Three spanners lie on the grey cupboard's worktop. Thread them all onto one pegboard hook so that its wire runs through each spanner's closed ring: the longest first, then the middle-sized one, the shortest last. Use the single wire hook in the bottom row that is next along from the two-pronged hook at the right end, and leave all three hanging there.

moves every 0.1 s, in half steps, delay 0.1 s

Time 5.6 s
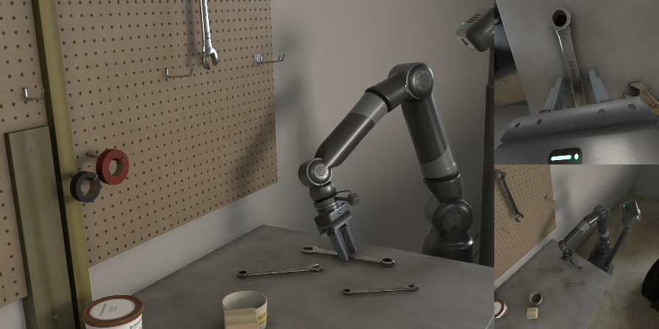C514 R558657614533592479446500416047e612552672

R500500500
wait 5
R502500501500500500460
R502498501500500500460
R500498500500500500460
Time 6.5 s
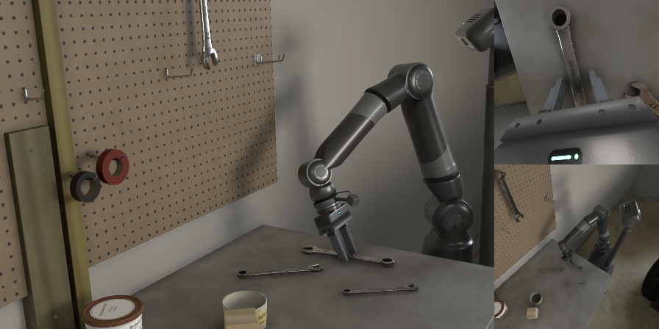C514 R558657614533592479446500416047e612552672

R500498500500500500460
R500500500500500500466
hold
hold
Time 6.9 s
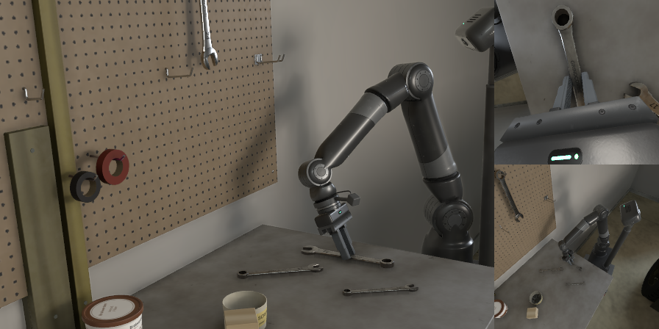C514 R558657614533592479446500416022e612552672

hold
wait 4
R500492500
R500482500
R497468497497502501500
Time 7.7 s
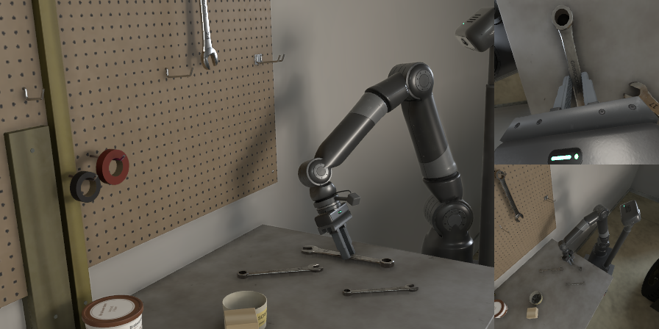C514 R558656614533592479446500416021e612552672

R490458492497504503500
R476448483493510508500
R463446472491514514500
R447450460485520518500
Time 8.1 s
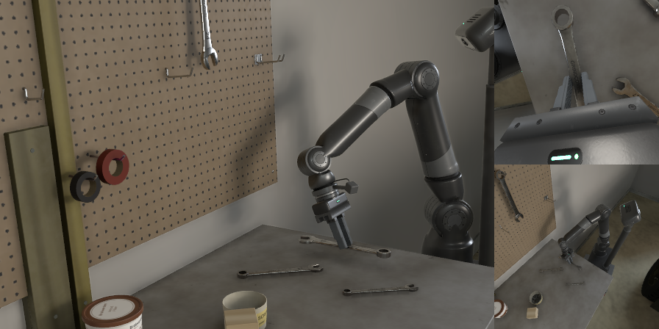C514 R555647612528592474442495419021e616551672

R435458449482526521500
R425462443477530524500
R420462439475532527500
R417460441473534527500
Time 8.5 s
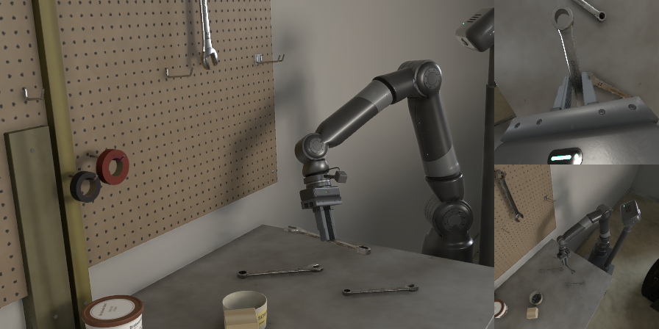C514 R544640603512591461432479430021e618550672

R417458441473534527500
R417458441472532526500
R417456441472532526500
R418454445472532526500
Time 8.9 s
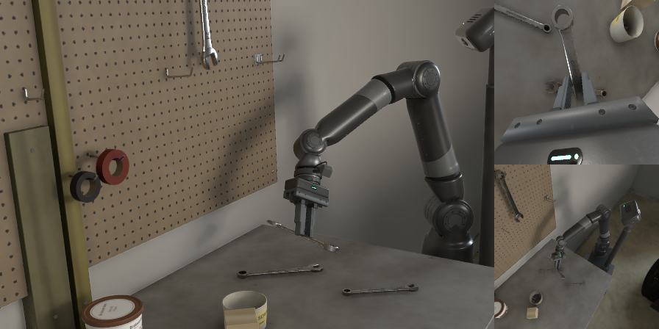C514 R525631589482581444424452456021e616551671

R417452447470532525500
R421450448470532525500
R422448451468532525500
R427444455468532523500
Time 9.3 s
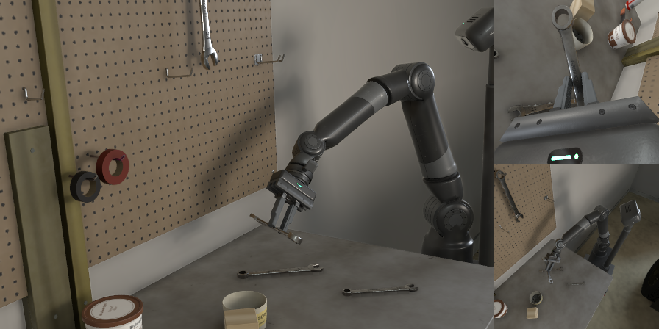C514 R508622579456563436427433484021e612552670

R431442462469534521500
R443440469470534519500
R451434478470536519500
R460430488471536517500
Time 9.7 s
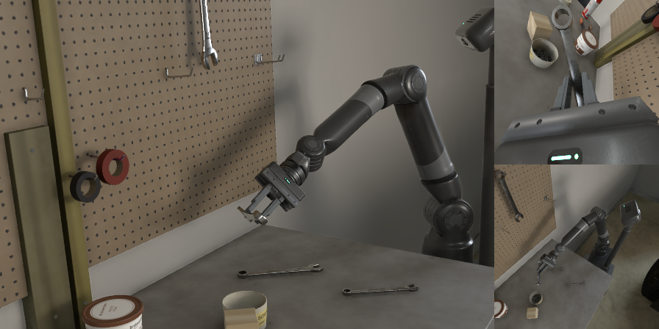C514 R495610572434542438437424515021e607554670

R470426489471538515500
R478424496473538511500
R485422501473538510500
R488422509473540510500
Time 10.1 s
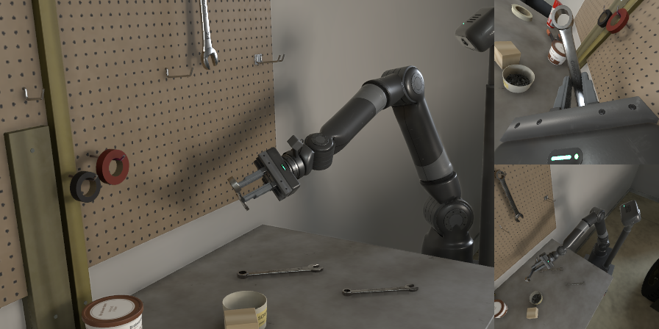C514 R489596570416524451452424545021e605555669

R492422512474542508500
R495420513475542506500
R498418516473540503500
R504420518474540501500
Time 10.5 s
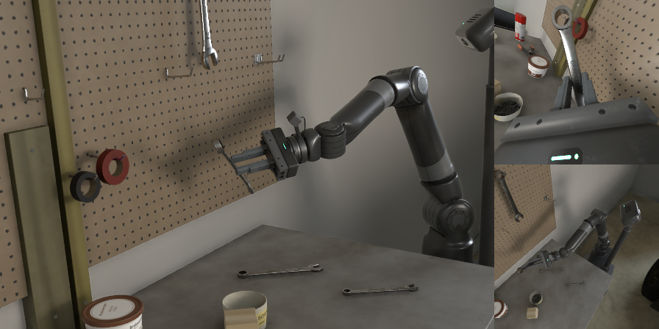C514 R488580573404513474473433569021e607554664

R507420522475542498500
R510422525476542496500
R511420527476542496500
R516420531475540493500
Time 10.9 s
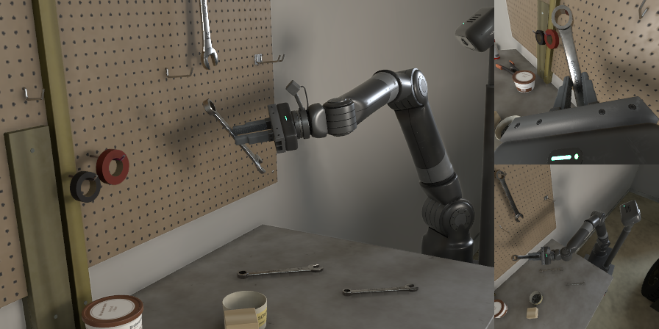C514 R489564577401513501494447585021e605556659

R518424532476538491500
R519428536476536491500
R512440536478532490500
R504452537482526491500
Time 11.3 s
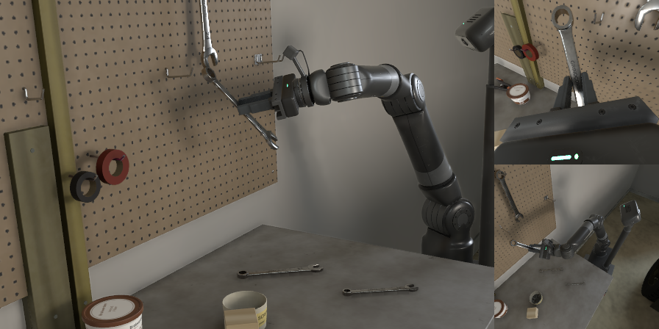C514 R493549584405521524515463592021e602558653

R492468535487520493500
R485484531492512497500
R481494523496506501500
R484500515
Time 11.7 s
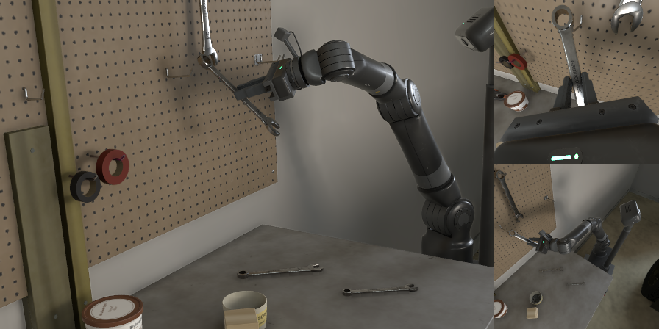C514 R491544590410528533524470592021e598561649

R487502508
R494502504
hold
hold
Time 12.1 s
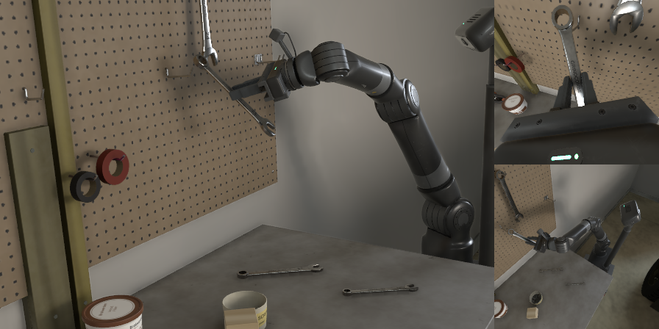C514 R489544592410527533525470592021e597562649

R500498500
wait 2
R495500502
R491502507
R485506512
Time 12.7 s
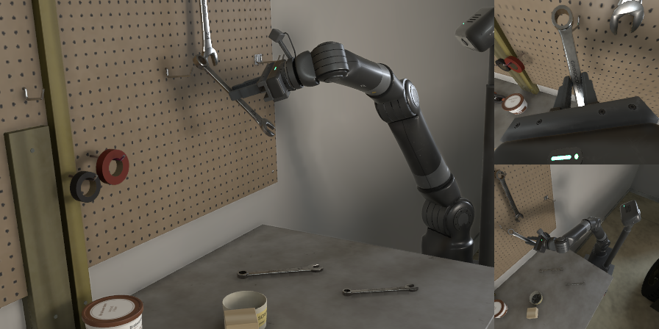C514 R488544592410527533525470592021e597562650

R483508511
R484510509
R487510508
R488510509
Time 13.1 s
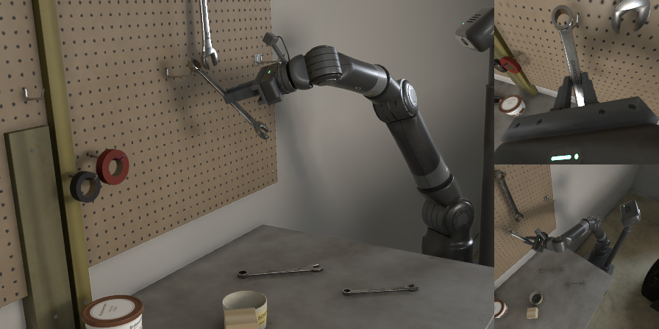C514 R485546594410527533525470592021e596562651

R489512507501502503500
R489516507502502505500
R490518505502502507500
R489516507502502507500
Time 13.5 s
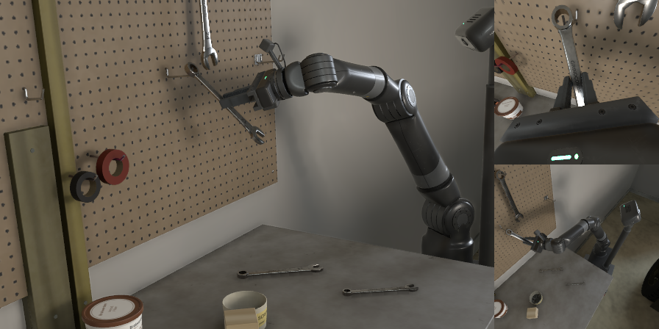C514 R483549596409525534527470592021e595562652

R488516504503504510500
R482516508507504515500
R475518510511504523500
R469516514513506530500
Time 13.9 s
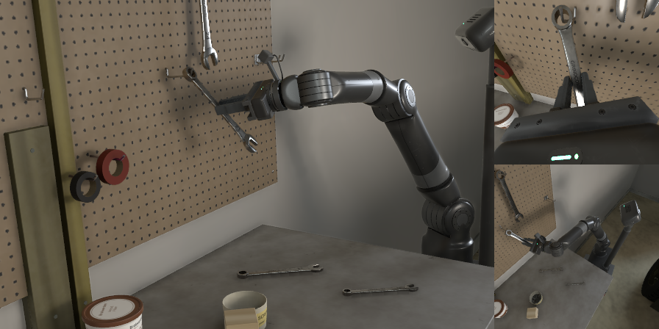C514 R480553597409516537531470590021e595562652

R464516512511508534500
R458516510506510536500
R455516507498510535500
R451514506494512534500
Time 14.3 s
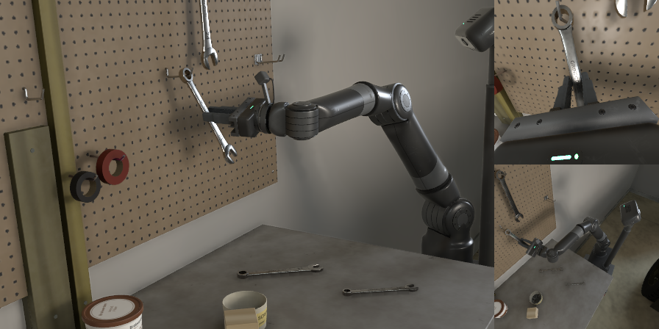C514 R472556600410492543543473586021e592564651

R449510507492512535500
R447510505492512535500
R449508507492510535500
R458508504494508528500
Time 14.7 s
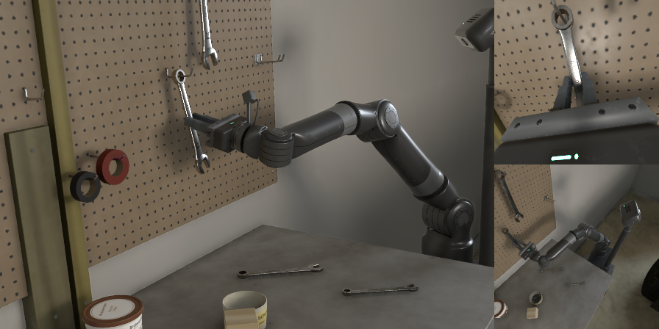C514 R463559601417476550554488584021e581574643

R470508506495506520500
R483506505496504511500
R492506504
hold
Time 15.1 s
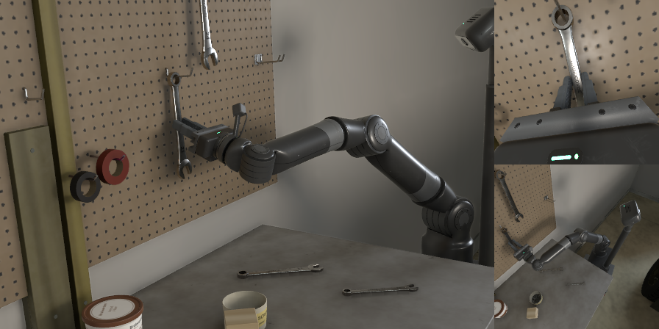C514 R456561602424466555558500581021e574583638

R499500502
hold
hold
hold
R500500500500500500522
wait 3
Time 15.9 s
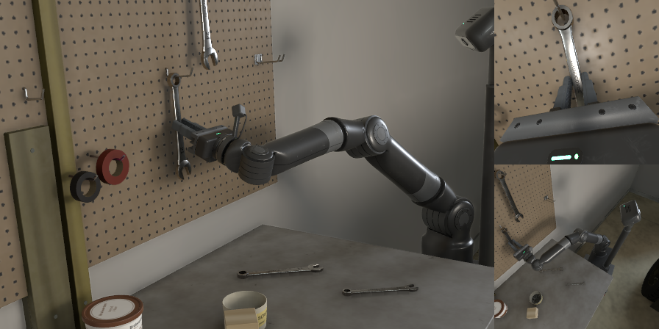C514 R456561602424465555558501581021e574583638

hold
hold
hold
hold
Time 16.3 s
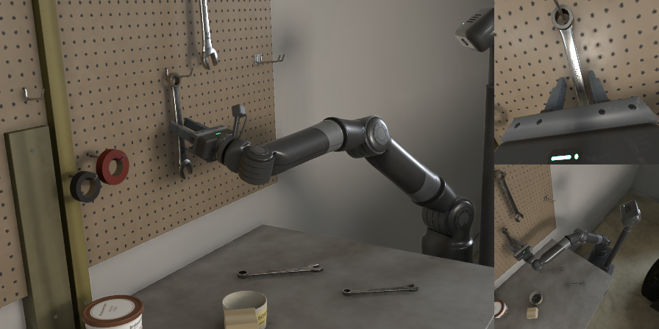C514 R456561602424465555558501581043e574583638

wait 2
R508500496
R514502490
R526504482501500498500
R534510476499498496500
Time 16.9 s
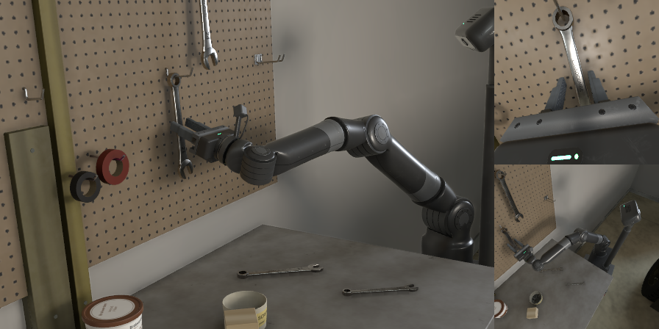C514 R457561601424465555558501581043e574582638

R544518473499496491500
R543532475497494484500
R536542481495492477500
R530550487493490472500
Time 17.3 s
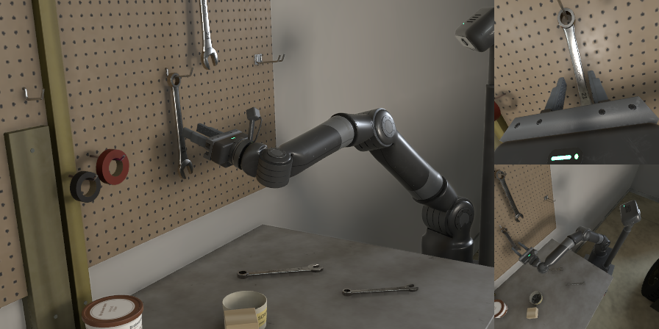C514 R465565596421470553556497583043e579578639

R528556493493488468500
R527562495491486465500
R527566501492486463500
R530568500492486463500
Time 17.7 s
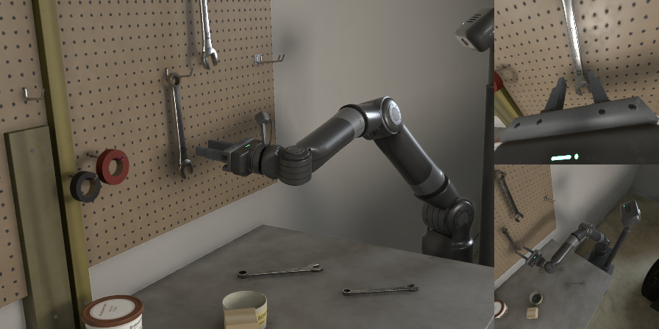C514 R471576594412491547548490587043e584571645

R532566501492486463500
R534568500492486463500
R536570500491484465500
R538572501491484465500
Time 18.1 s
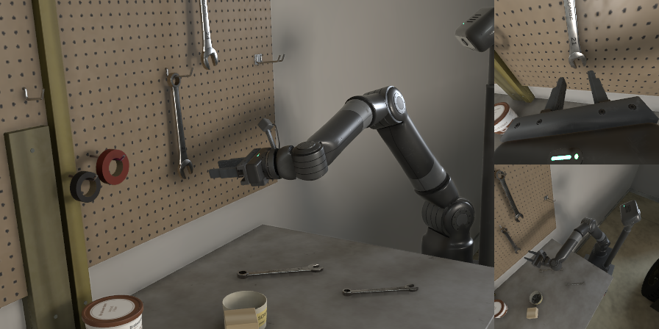C514 R477590594409516538536484592043e589566652

R540574502491484465500
R544574501490484462500
R546574502489484464500
R548576502489484464500
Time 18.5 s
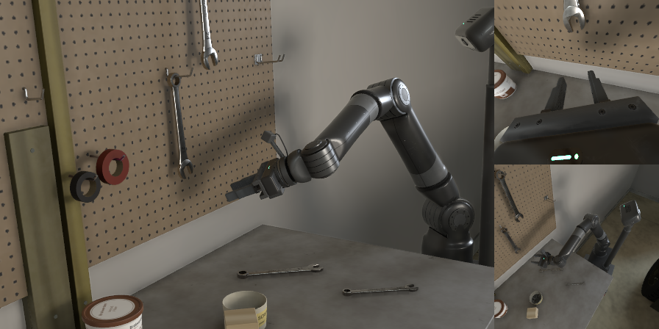C514 R485605594412540526521483596043e593561659

R550578503489484464500
R552578502489484464500
R554578502489484466500
R554580502489484466500
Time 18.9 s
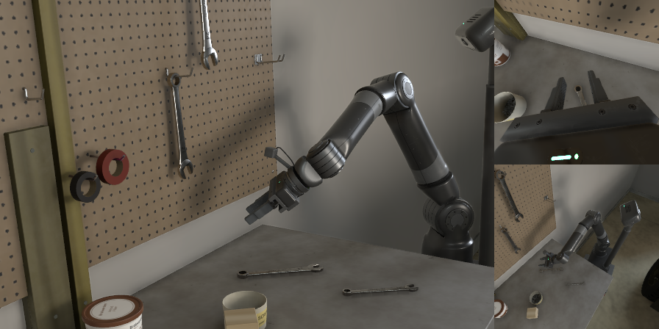C514 R495621595422562513506487599043e597558665

R554580504488484468500
R550578503489486471500
R542574502490488475500
R533570501492490482500
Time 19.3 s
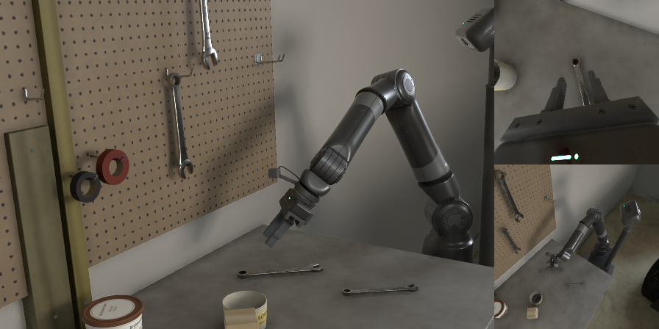C514 R506637596437578500494495600043e599557671

R521558501496494488500
R510544501498498493500
R502530501
R502518501
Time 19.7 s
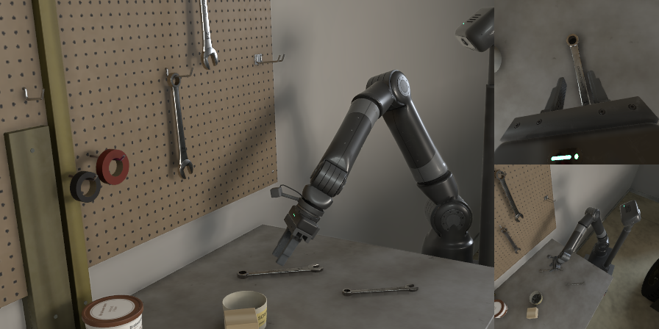C514 R511650596445583494489500599043e596558673

R502508501
hold
hold
hold
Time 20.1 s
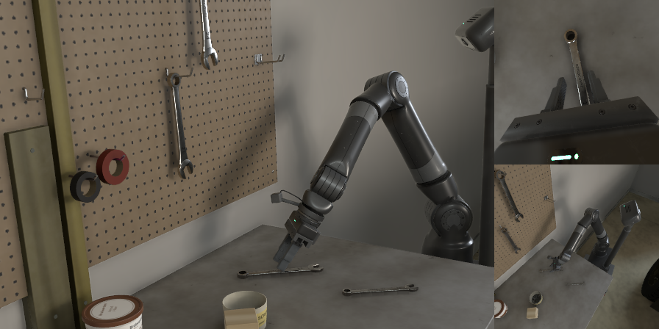C514 R511652596445583494489500599043e595559672

R500500500
R499504502
R499508504
R499510504
R501510504
R501510503
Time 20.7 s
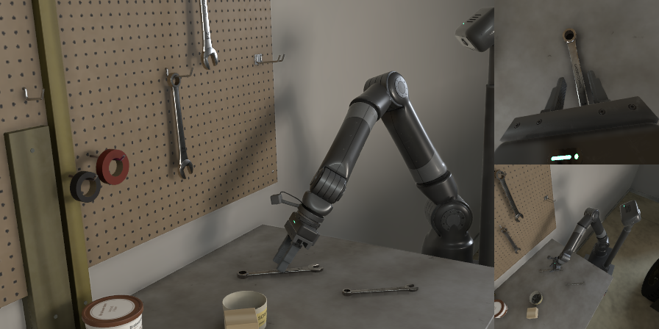C514 R511654597445583494489500599043e595559672

R499510502
R500512500
R500512500
R500510500
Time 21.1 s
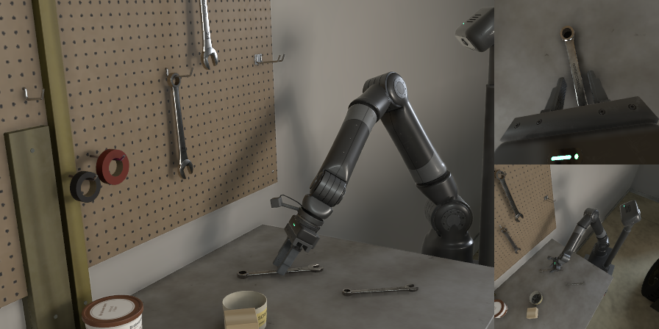C514 R511656597445583494489500599043e594559672

R500510500
R500500500
hold
hold
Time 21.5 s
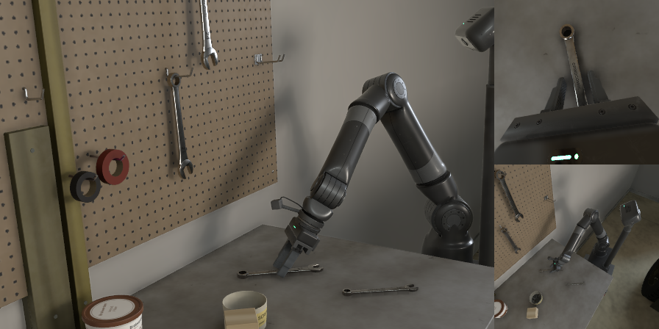C514 R511657597445583494489499599043e594559672

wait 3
R500500500500500500460
R502498501500500500460
R502498501500500500460
hold
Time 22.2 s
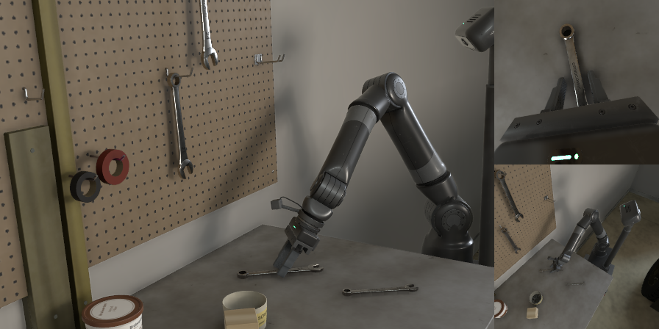C514 R511657597445583494489500599040e594559672

R500500500500500500464
hold
hold
hold
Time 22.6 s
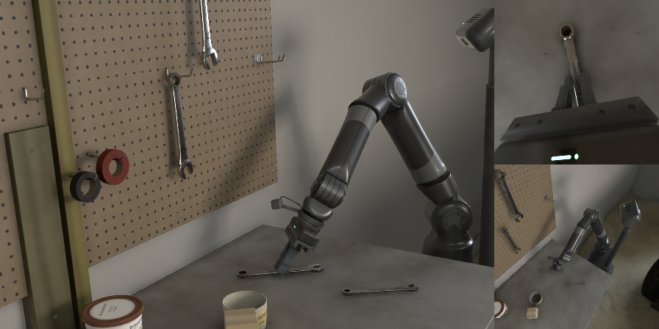C514 R511657597445583494489500599017e594559672

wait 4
R500492500
R500482500
R498462499
R494444498501500503500
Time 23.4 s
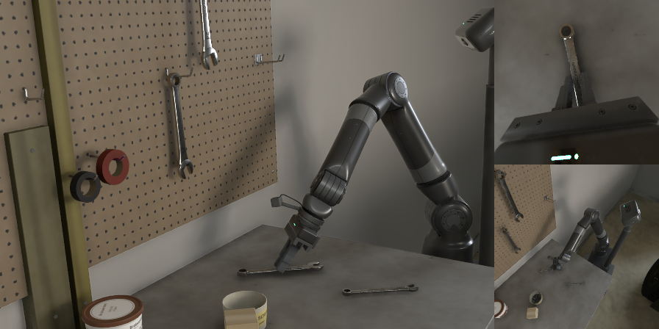C514 R511654597445583494489500599017e595559672

R489422496504502508500
R486408493505504510500
R481394489507506515500
R475388487508506518500
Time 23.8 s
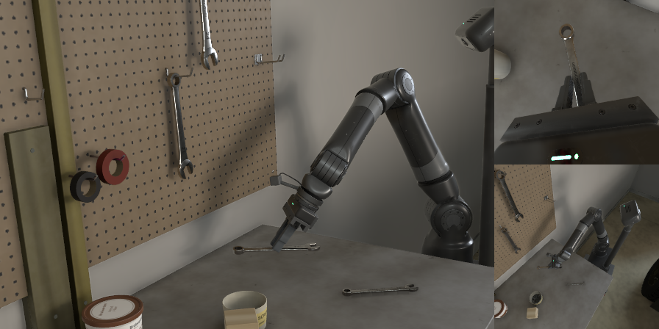C514 R509638596441581497491497600017e600557673

R473382486510506520500
R473380486508506520500
R475380487508506520500
R476382489508506520500
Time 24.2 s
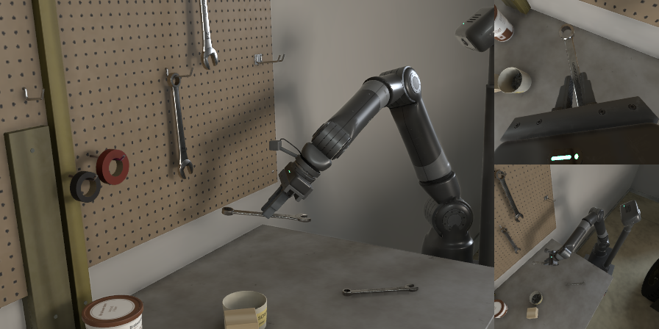C514 R503615593431572505496490599017e603555670

R479380488508506520500
R480380491508506520500
R482380491507506522500
R482380491507506522500
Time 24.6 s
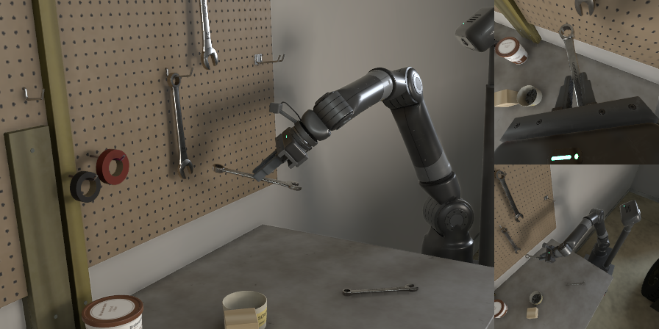C514 R499590591422562511502484599017e604555666

R484378490507504522500
R486378493507506522500
R489376494506506524500
R489380494506506524500
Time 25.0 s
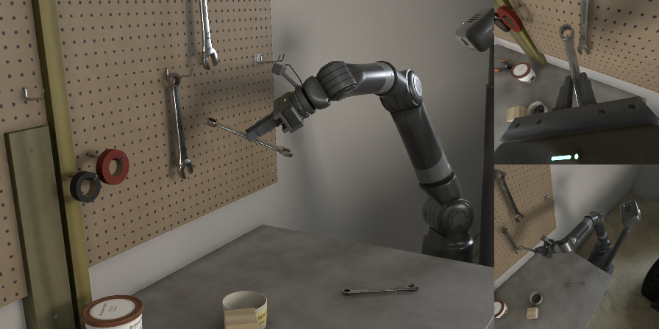C514 R496566589414549517508480598017e602557661

R491386497508506524500
R489396500509506522500
R485418505506506519500
R481440512505504517500
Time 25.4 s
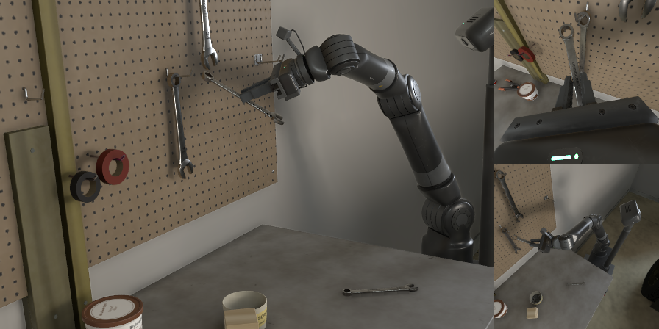C514 R494546588409536522514477596017e599559654

R475468517
R477486517502502505500
R480498514
R487502508
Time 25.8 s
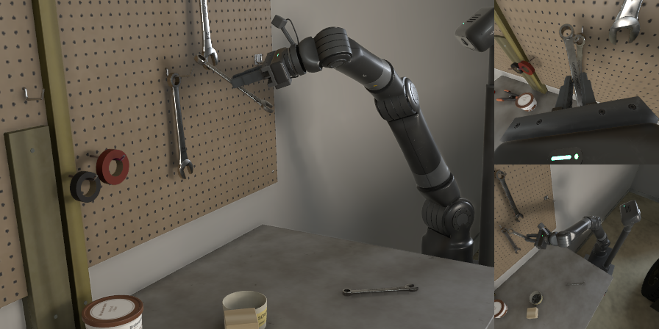C514 R489538592408528525519476595017e597561652

hold
hold
R500500500
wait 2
R497504503
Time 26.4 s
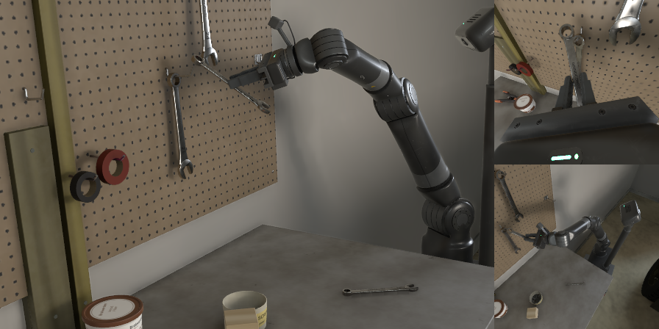C514 R488538592408528525519476595017e596561652

R492508504
R489512507
R487516506
R487516506499500502500
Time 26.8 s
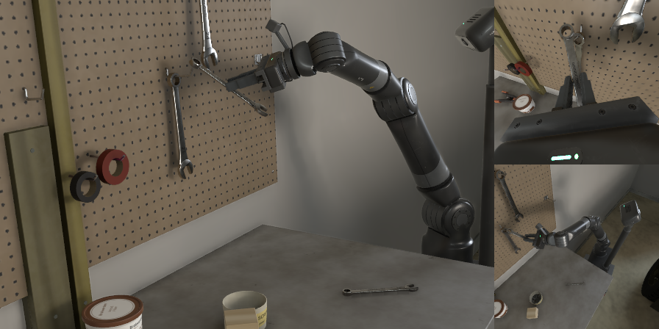C514 R486540593408528526519476595017e596561653

R489516507501500504500
R487518508507500511500
R484522509511502517500
R482528508513502522500
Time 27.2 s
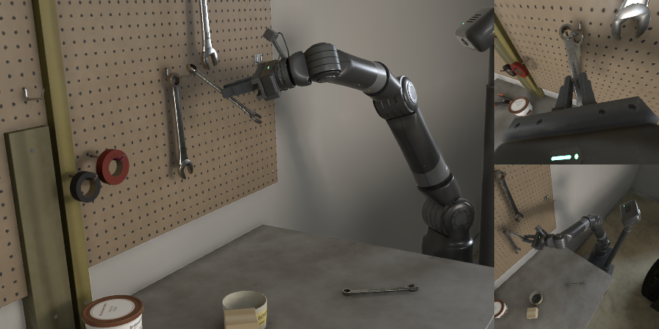C514 R484544595406523526520474594017e597560655

R481528510515504524500
R478524513516504527500
R476522513515504529500
R474518512516506533500
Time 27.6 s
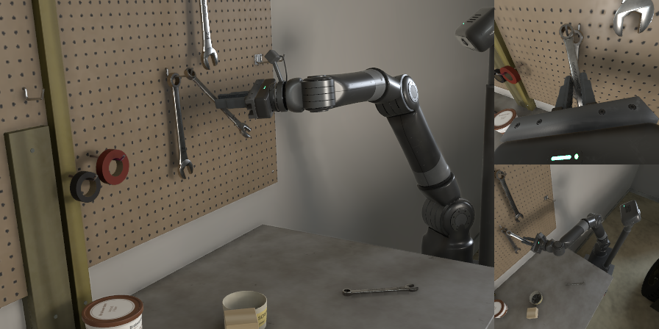C514 R479549597405503530528469591017e598559657

R471518511515508535500
R465516509509510535500
R464514506500510534500
R463512502493512536500
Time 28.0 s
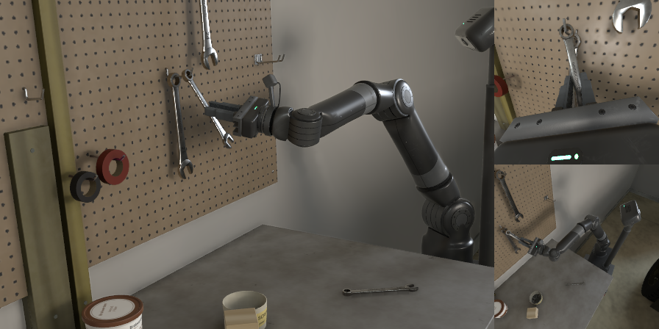C514 R473553599409478535540470587017e594562655

R462512499491512537500
R458512498491514537500
R459508502489514536500
R463508502490512533500
